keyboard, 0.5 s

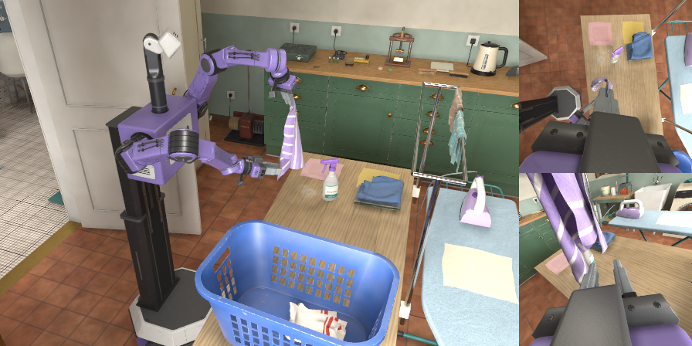R 65 922 1512, 91 29 31, 32 0 -95, 30. L 111 641 1560, 29 87 41, 82 0 -57, 2. Base. Camera 2032, 0 53 85, 100 1 0

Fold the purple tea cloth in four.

R> d47 w16 i1 e9 l5 x2 L> x2
